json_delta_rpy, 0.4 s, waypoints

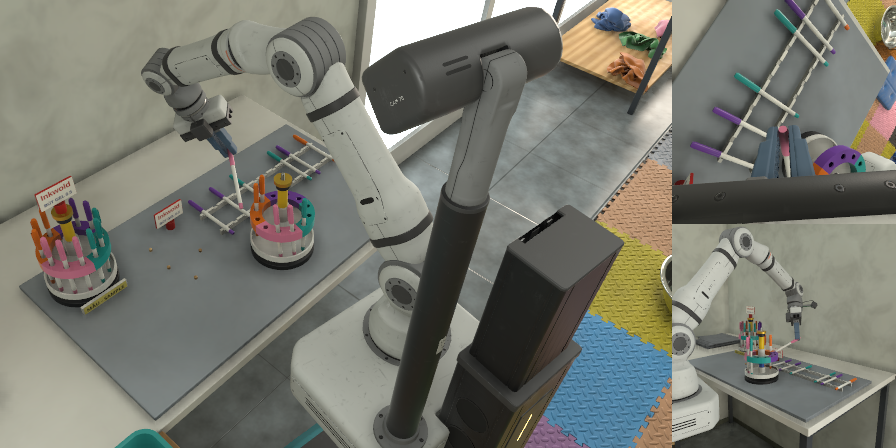R 585 40 158, -23 -42 -88, -57 -67 47, 9. Base. Camera -361 610 1033, 51 -49 -70, -64 -76 6

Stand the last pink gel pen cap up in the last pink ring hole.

{"arm": {"position": {"x": -53.8, "y": 35.6, "z": 50.7}, "rotation": {"roll": -14.7, "pitch": -13.8, "yaw": -16.2}, "grip": 0.06}, "base": {"forward": 0.1, "left": 0.0, "turn_left": 0.0}}
